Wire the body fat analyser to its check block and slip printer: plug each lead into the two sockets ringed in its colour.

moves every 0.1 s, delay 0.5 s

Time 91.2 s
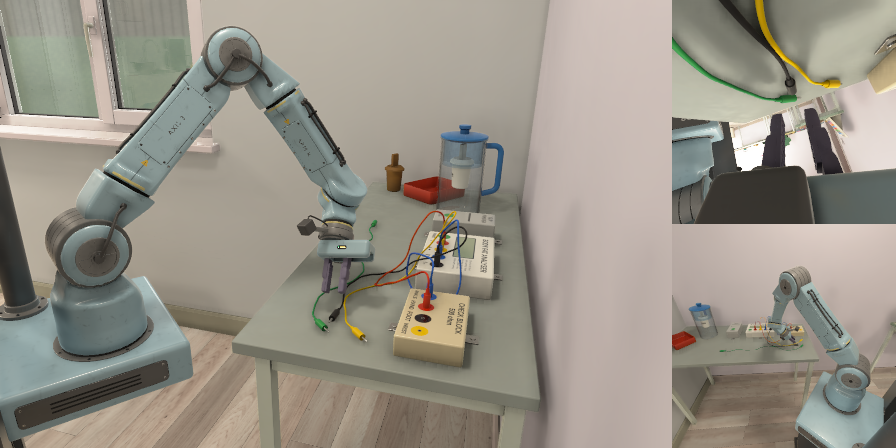C521 R497618457486575435592486464021e456515486

hold
hold
R500500500500500500479
hold
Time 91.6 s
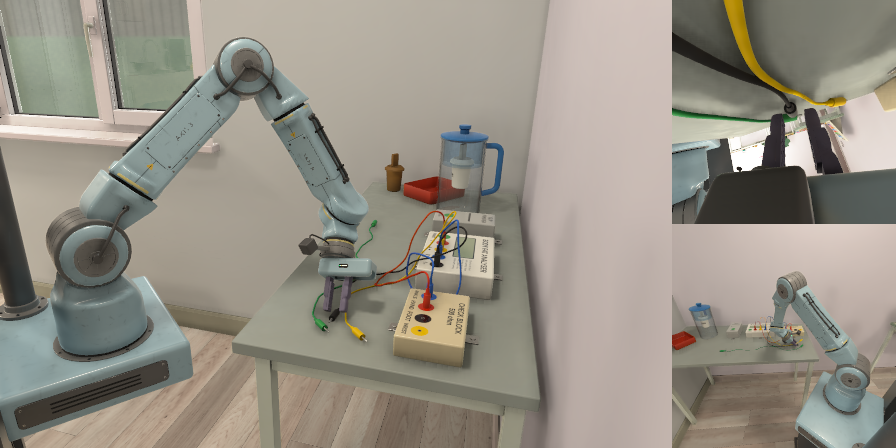C521 R498624454487575435593486465021e459518487

hold
hold
hold
hold
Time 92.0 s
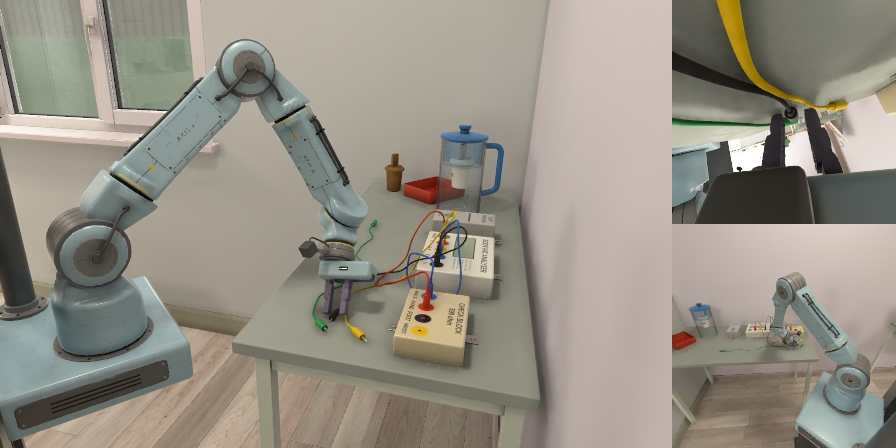C521 R498625454487575435593486465021e459518487

hold
hold
R500495500501501499500
R500488500503502497500
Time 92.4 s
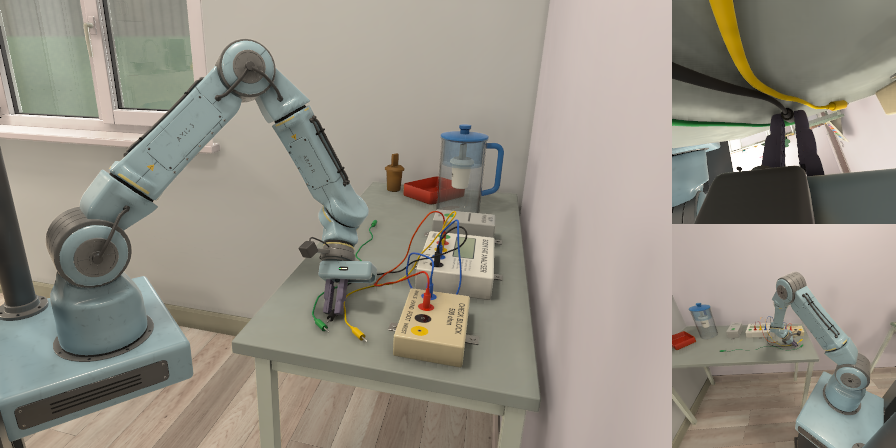C521 R498625454487575435593486465011e459518487

R501478500505503494500
R502471501508505491500
R503470500510506489500
R506474498511507488500
R509482496511507487500
R511490495511507487500
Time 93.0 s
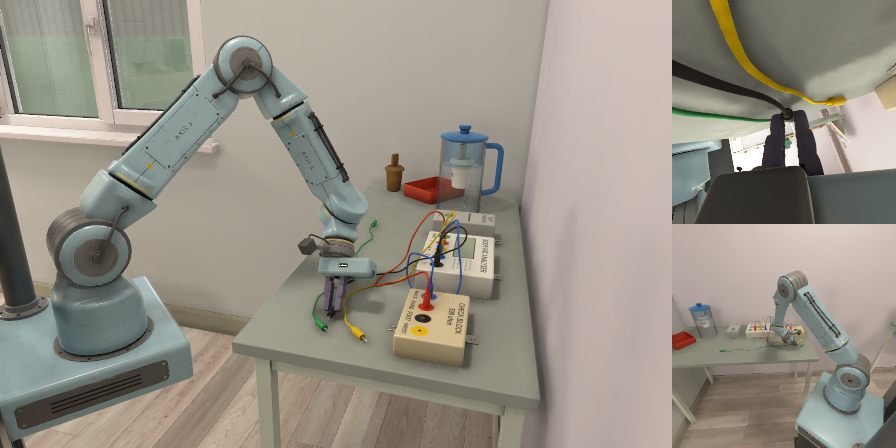C521 R498621454488577438591484463011e456513484

R512494495512507487500
R513495494512507487500
R513495494512507487500
R512495495511507487500
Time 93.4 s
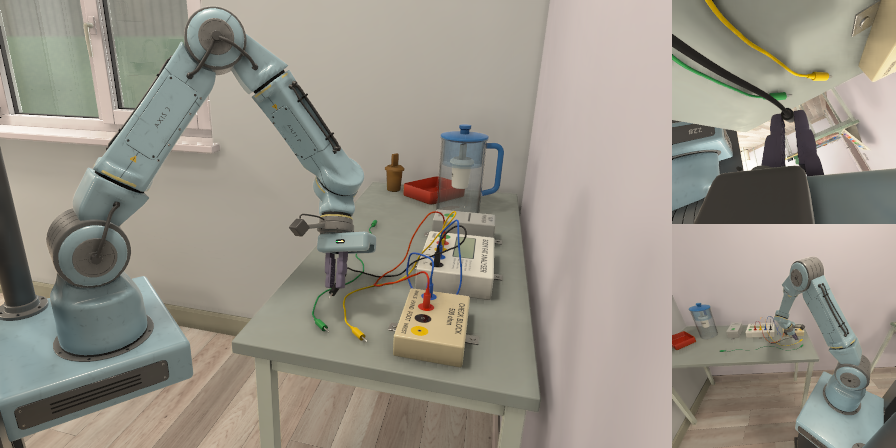C521 R500609454497587451584475451011e447502473

R512494494512507486500
R512494494512506487500
R513494494511507487500
R513494494511508487500
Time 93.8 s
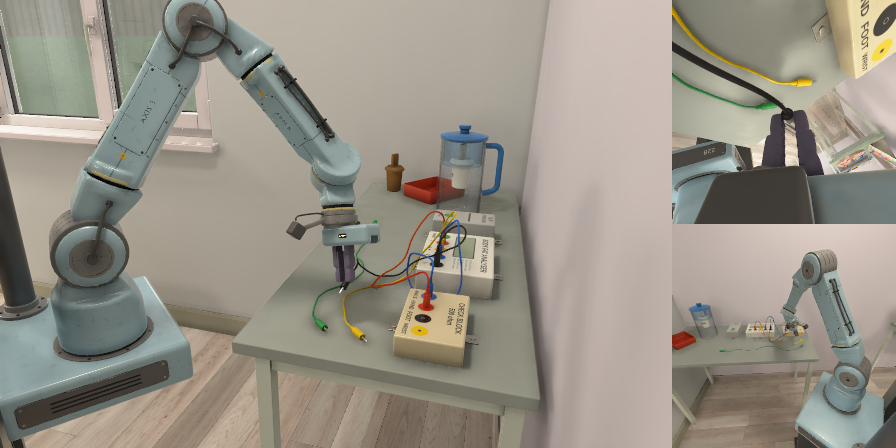C521 R505606451510594467572470438011e444499466

R512494494511508487500
R512494493511509487500
R513493494510510488500
R513494493509511489500
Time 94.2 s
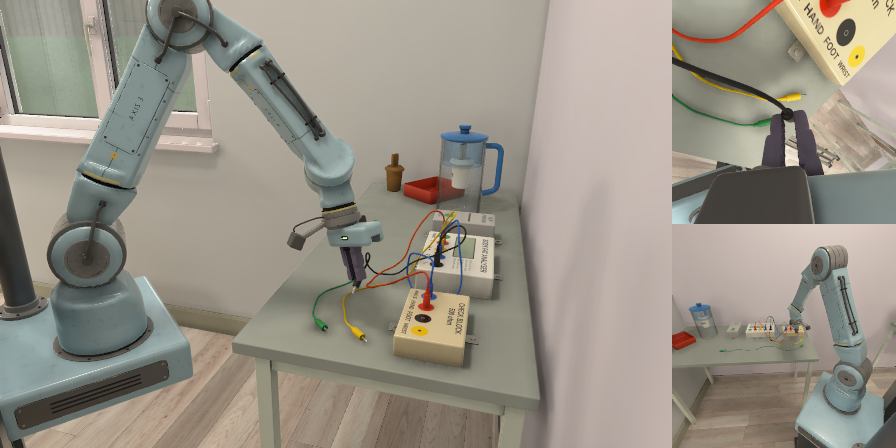C521 R512604449529594483556469423011e441496459

R512494493509512489500
R512493493509512489500
R512493492508513489500
R512494492508513490500
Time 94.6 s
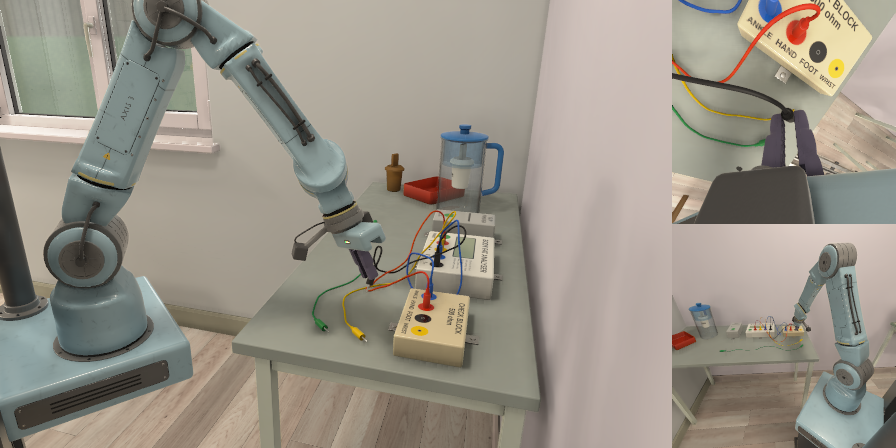C521 R517601446543590492542473413011e440494452

R512497494509512490500
R513501493508512490500
R515509494507511490500
R516516496507510491500
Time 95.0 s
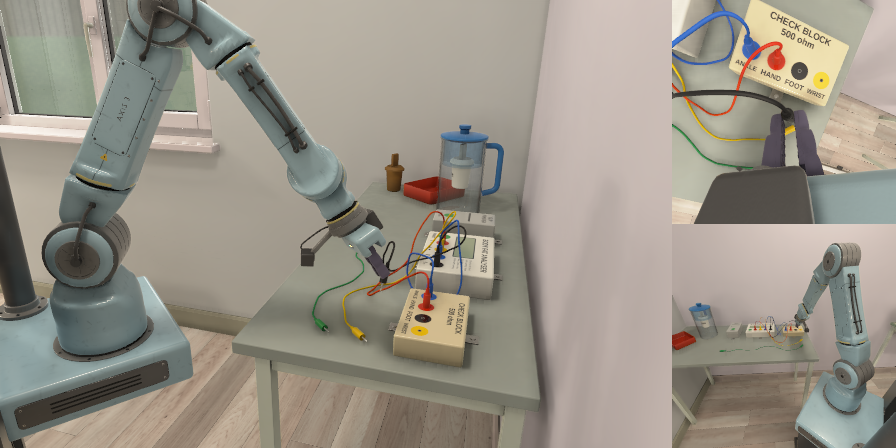C521 R522598443556582495520480404011e440494450

R515520496506509493500
R513519498505508494500
R510515499504505495500
R506509499502503497500
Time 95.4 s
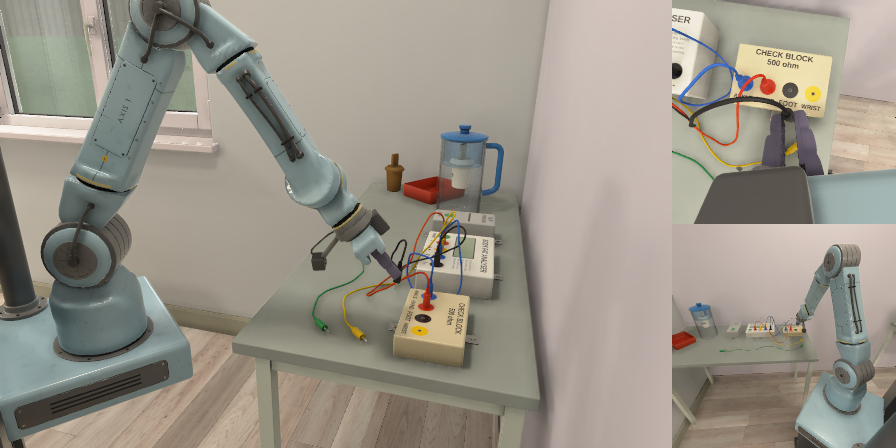C521 R528598440567574493499491400011e444497448

hold
hold
hold
hold
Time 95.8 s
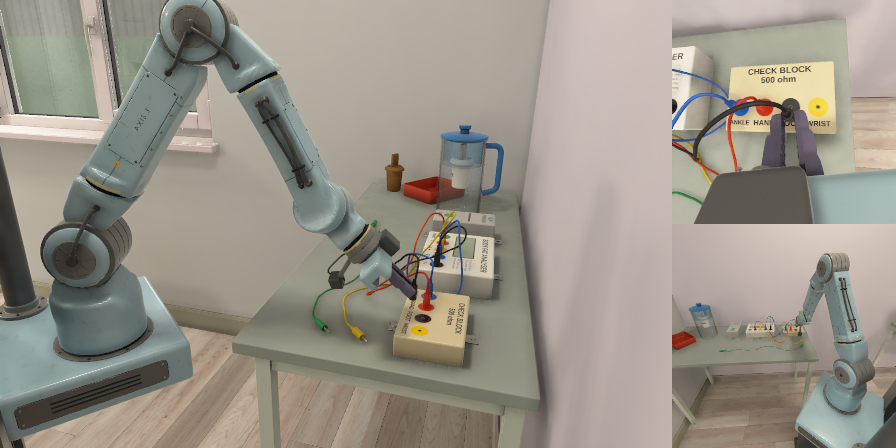C521 R534606439573567490486500401011e454503448

hold
hold
hold
R504502499
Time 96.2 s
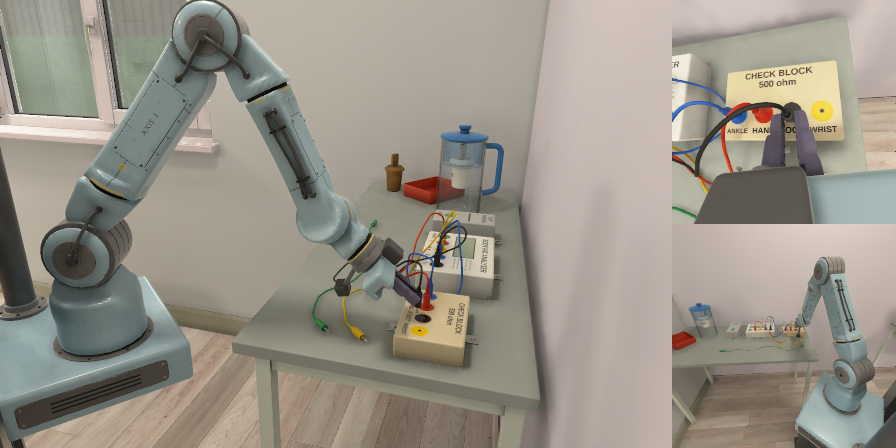C521 R535608438574566489484502401011e455503448

R507503499
R506503499501500500500
R504501499
R502502500
R501504501
R500506501
R500506500
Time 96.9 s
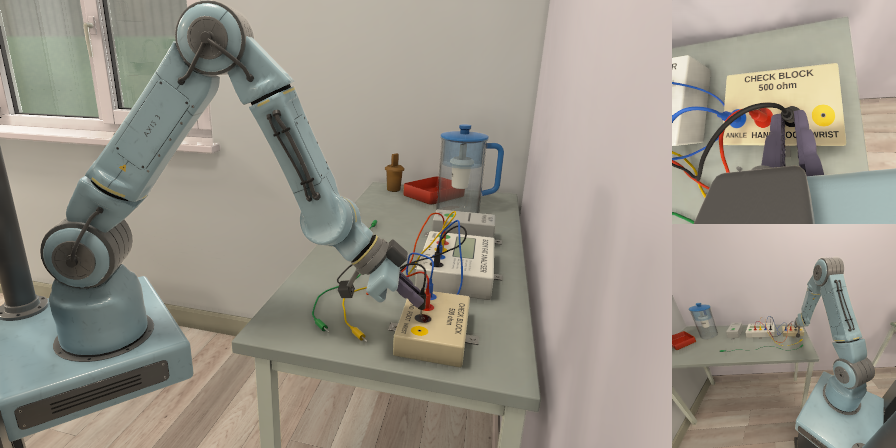C521 R537609438574566489484502401011e457504447

hold
R500502500
hold
hold
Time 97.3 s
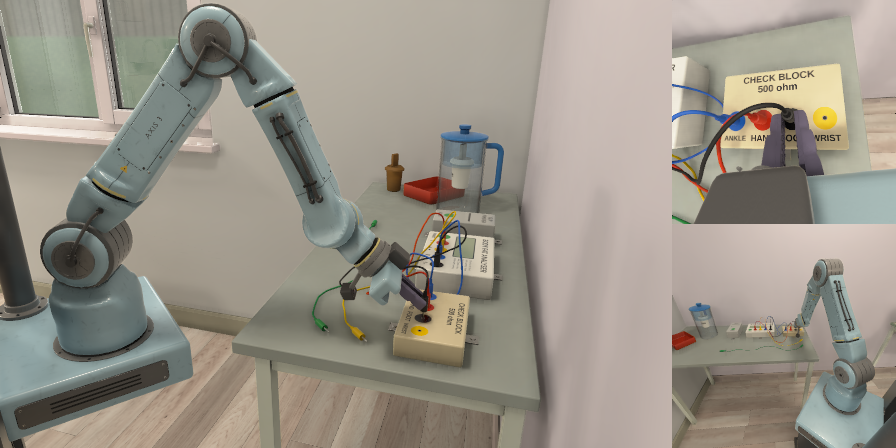C521 R538610438574566490484502401011e459506447

R500507500
R500512500
R500514500
R500516500
R500517500
R500515501
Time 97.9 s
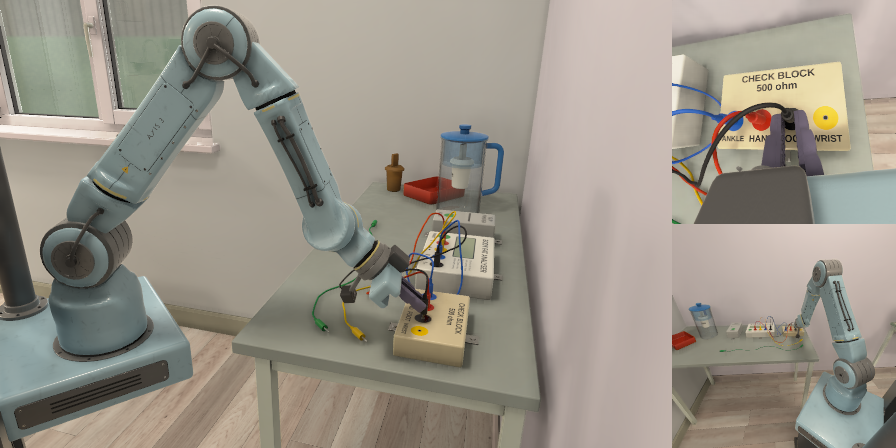C521 R538611438575566490484502401011e460506447

hold
R500512501
R500507500
R500503500
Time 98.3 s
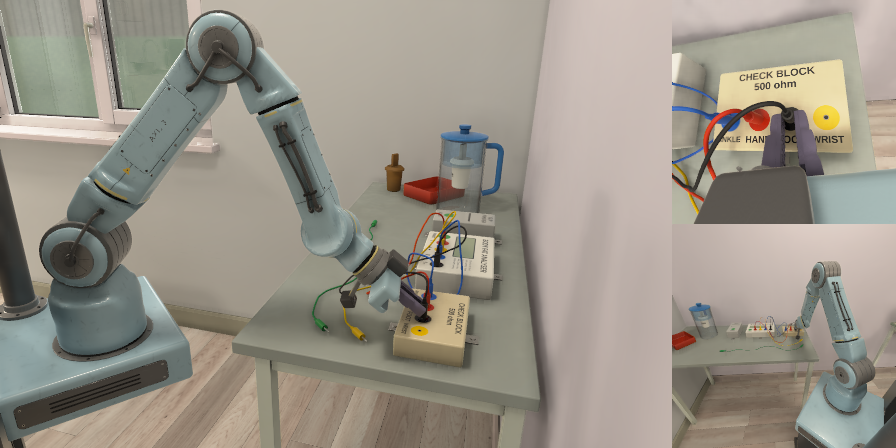C521 R538613438576564489484502401011e462508447

R500500500
R500498501
hold
hold
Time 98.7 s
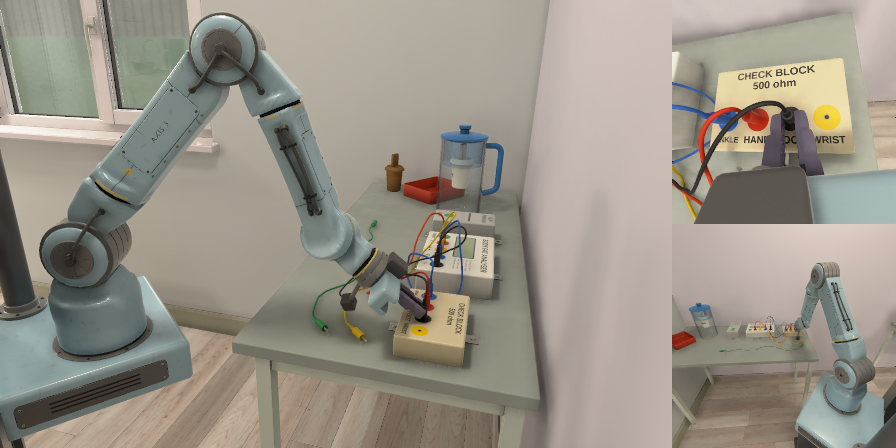C521 R538613438576564489484502401011e462508447

R500499500500500499510
R500500501
hold
R500501501
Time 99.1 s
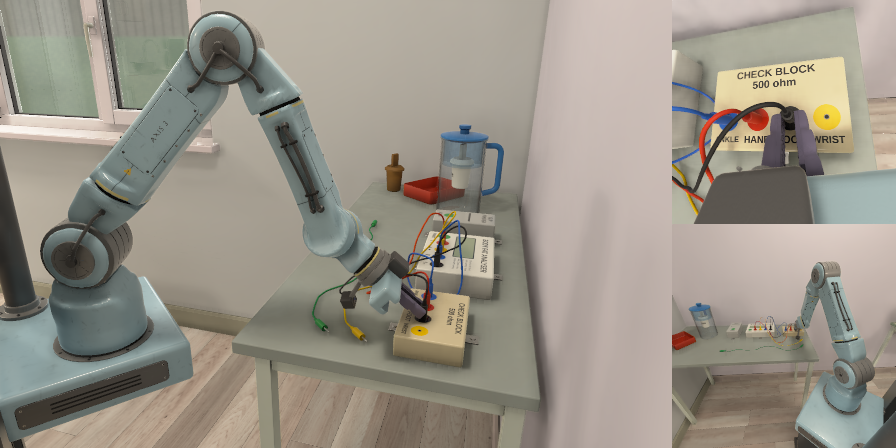C521 R538613438574566489484502401011e461508447

hold
hold
hold
R494495501500499501500
